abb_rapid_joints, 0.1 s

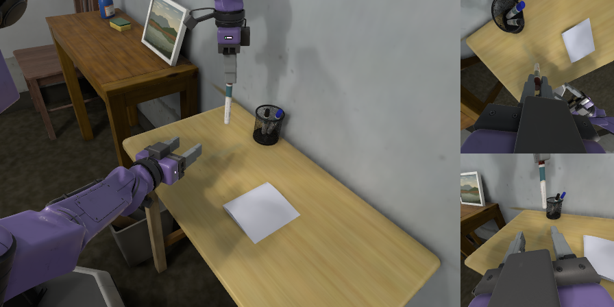R joints 76 -2 56 84 -63 39 -56, 428 257 129, 35 92 -16, 93 -34 10, 55. L joints 141 -7 -32 100 56 -60 -26, 508 398 257, 10 -6 -99, 10 -99 7, 14. Torso joints 771. Camera 585 -304 618, -7 75 -66, 99 15 7
T_ROB_R: MoveAbsJ [76.4,-1.9,56.4,84.5,-63.1,39.0,-56.1], vmax, fine, tool0;
T_ROB_R: g_MoveTo 54.8;
T_ROB_L: MoveAbsJ [141.1,-6.8,-32.5,99.9,55.6,-59.8,-26.5], vmax, fine, tool0;
T_ROB_L: g_MoveTo 14.1;
Set_torso [771.5];

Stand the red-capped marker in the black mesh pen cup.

T_ROB_R: MoveAbsJ [76.3,-2.0,56.4,84.3,-63.2,39.0,-55.9], vmax, fine, tool0;
T_ROB_L: MoveAbsJ [135.1,-1.3,-36.8,82.8,52.6,-68.9,-19.3], vmax, fine, tool0;
T_ROB_L: g_MoveTo 0.3;
